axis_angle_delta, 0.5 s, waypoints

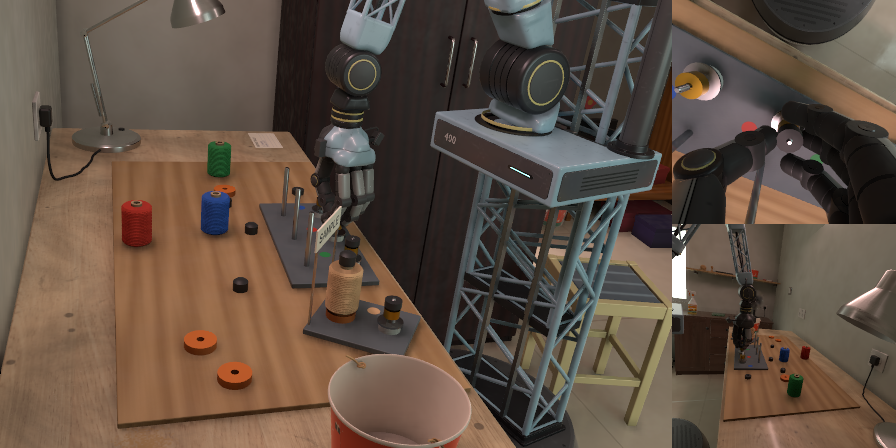R 452 -45 78, 1 0 -100, -15 99 0, 22, tips 0 -18 175, 30 6 174, 0 27 179, -30 8 174. Camera 1171 1010 623, -52 -75 -41, -85 52 11

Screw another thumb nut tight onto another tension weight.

position: -0.4 0.1 0.0; rotation: -0.01 0.00 -1.00 48.7; gripper: 0.6; thumb: 0.0 1.8 -0.7; index: 0.0 -0.1 0.0; middle: 0.0 -1.9 -0.5; ring: 0.0 -0.1 0.0
